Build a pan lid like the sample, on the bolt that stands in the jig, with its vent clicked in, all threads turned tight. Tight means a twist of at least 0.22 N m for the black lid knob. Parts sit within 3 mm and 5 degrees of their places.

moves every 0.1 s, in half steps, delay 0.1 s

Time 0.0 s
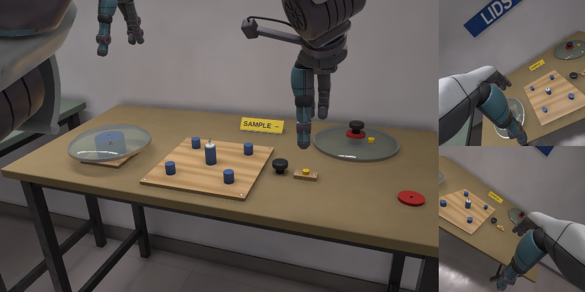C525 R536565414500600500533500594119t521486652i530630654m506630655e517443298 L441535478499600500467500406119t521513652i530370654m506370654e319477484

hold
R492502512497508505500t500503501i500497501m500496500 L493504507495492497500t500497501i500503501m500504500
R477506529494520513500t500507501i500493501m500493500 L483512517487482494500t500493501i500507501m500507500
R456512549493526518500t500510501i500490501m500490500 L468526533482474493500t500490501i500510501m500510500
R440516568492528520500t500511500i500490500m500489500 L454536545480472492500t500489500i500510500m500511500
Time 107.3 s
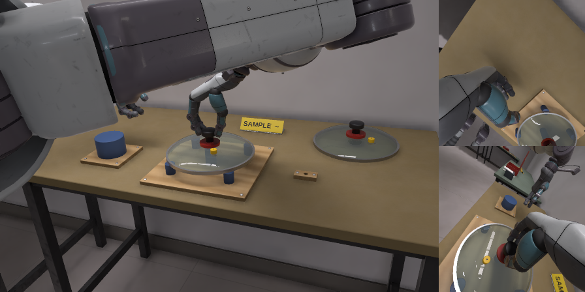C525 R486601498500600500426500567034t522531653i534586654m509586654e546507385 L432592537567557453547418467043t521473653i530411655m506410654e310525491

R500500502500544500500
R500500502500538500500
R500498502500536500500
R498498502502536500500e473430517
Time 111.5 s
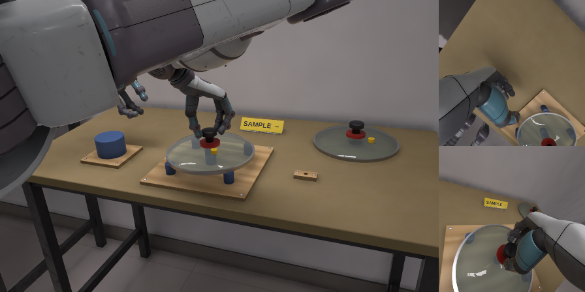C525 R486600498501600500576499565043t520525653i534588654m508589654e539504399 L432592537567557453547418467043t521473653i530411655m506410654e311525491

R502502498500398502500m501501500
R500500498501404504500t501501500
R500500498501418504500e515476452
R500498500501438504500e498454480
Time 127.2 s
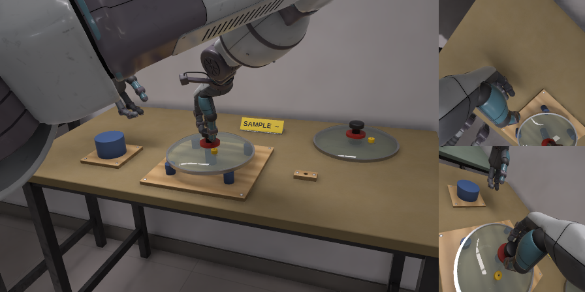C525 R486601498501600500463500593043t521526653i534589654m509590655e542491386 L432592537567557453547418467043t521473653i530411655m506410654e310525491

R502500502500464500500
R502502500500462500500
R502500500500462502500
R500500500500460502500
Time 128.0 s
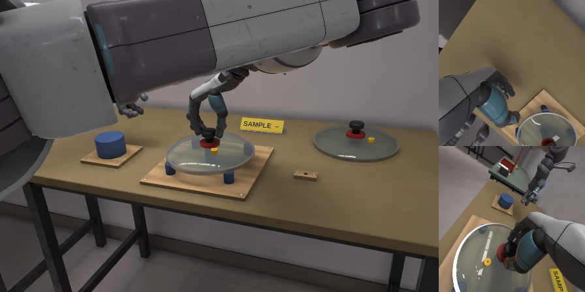C525 R486601498500600501412500547043t521526653i534589654m509590655e546513387 L432592537567557453547418467043t521473653i530411655m506410654e310525491

R500500502498444500500
R498500500500464500500
R498500500500486500500
hold
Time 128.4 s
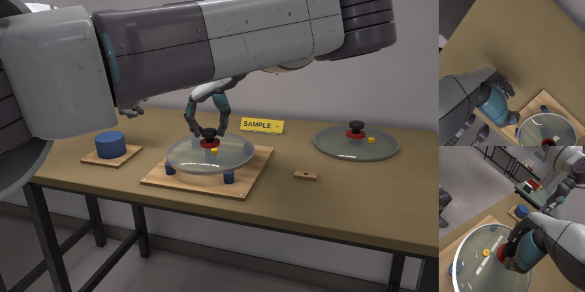C525 R486601498499600501402499522043t521526653i534589654m509590655e543517393 L432592537567557453547418467043t521473653i530411655m506410654e310525491

hold
R502502500500504498500t500501500m500499500
R502502500500506498500t500505500i500496500m500495500
R500500500500508500500
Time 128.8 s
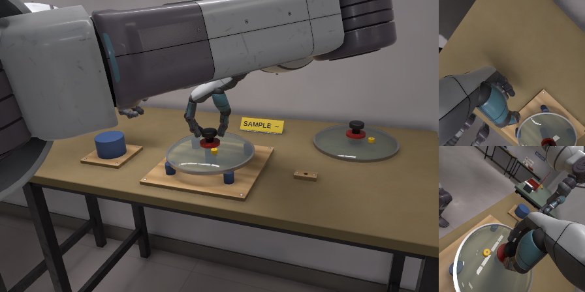C525 R486601498500600501403500524040t521528653i534589654m509589655e544517393 L432592537567557453547418467043t521473653i530411655m506410654e310525491

R500500500500510500500t500505500i500496500m500499500
R500500500500518500500t500503499i499500500m500498499
R500500500500528500500t501509498i499497499m500495498
R502500500500544500500t502515497i499494499m500492498
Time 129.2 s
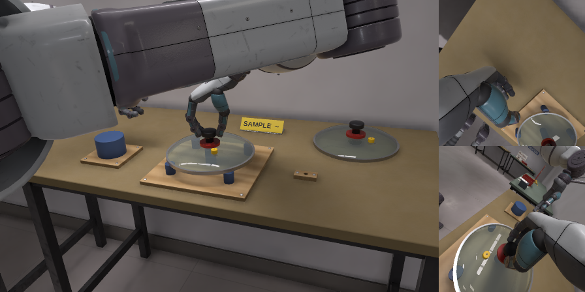C525 R486601498500600500407500537036t521530653i534587654m509587654e545515390 L432592537567557453547418467043t521473653i530411655m506410654e310525491

R500500500500560500500t502511498i499495499m500494498
R500498500500566500500t501512498i499494499m500493498
R500498500502556500500t501514497i499493499m500493498
R500500502502544500500t501516496i499492498m500492497
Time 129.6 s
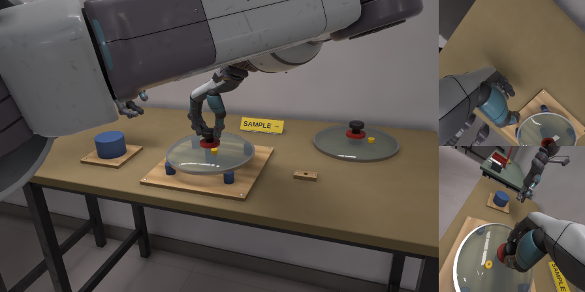C525 R486601498500600500431500573035t522531653i534586654m509586654e546505384 L432592537567557453547418467043t521473653i530411655m506410654e310525491

R500500502500540500500
R500500502500538500500
R498500502500538498500
R500500502500536498500e470432522
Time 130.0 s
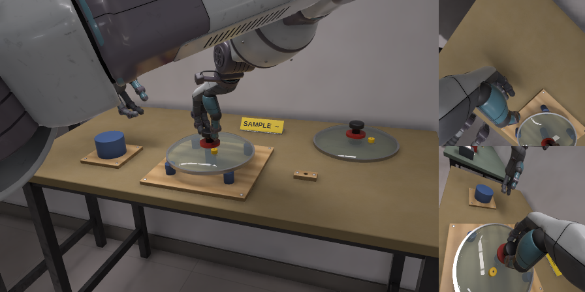C525 R486601497500600500455500589035t521531653i534586654m509586654e541490387 L432592537567557453547418467043t521473653i530411655m506410654e310525491

R500500500500536500500e487470507
R500500500500536500500e507510493
R502500502500536500500e519536484
R502500502502536500500e523554483
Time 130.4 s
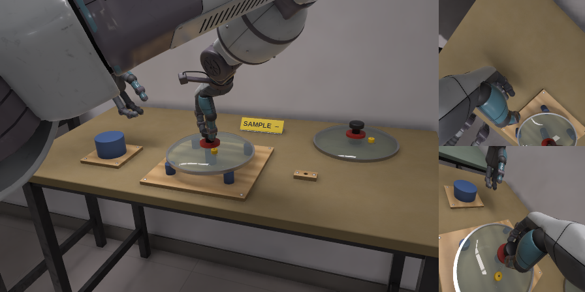C525 R486601497500600499480501598035t521531653i534586654m509586654e542490386 L432592537567557453547418467043t521473653i530411655m506410654e310525491

R502500502502536500500e522558486
R502500502500548498500e517562495
R502500502500566498500
R502500502500578500500
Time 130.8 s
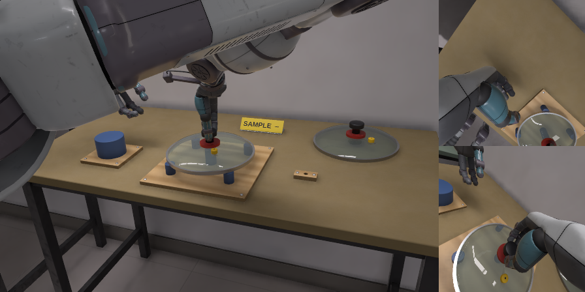C525 R486601498500600499516501599034t522531653i534586654m509585654e545501386 L432592537567557453547418467043t521473653i530411655m506410654e310525491

R500500502502572500500e480508546
R500500502500556498500
R502500502500532498500
R502500502500512498500
